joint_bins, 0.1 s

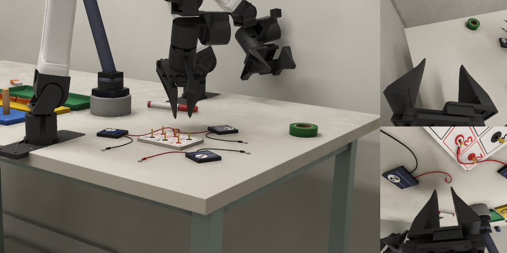R joints 50 8 113 58 71 -90, 242 -57 42, -25 22 -94, -64 -77 -1, 31. L joints -51 -25 154 37 35 102, 301 336 107, 72 -41 -56, -53 -84 -8, 75. Camera 953 -1208 333, -50 83 -23, 85 52 2

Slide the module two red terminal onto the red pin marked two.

128 128 128 128 128 129 66 128 128 128 128 128 128 255
